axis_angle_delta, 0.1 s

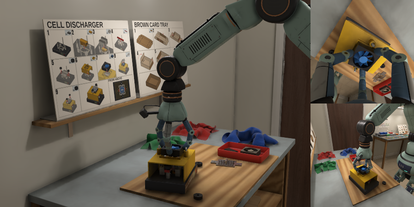R 537 44 126, 1 -1 -100, 24 -97 1, 60, tips 0 -32 146, 35 21 146, -35 21 146. Base. Camera -24 1043 495, 52 -83 -20, -85 -53 -1

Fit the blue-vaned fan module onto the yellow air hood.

position: 0.0 0.0 -0.4; rotation: 0.42 -0.89 -0.17 0.1; gripper: 4.5; thumb: 0.0 1.1 -0.3; index: -2.5 -0.8 -0.8; middle: 2.4 -0.9 -0.8
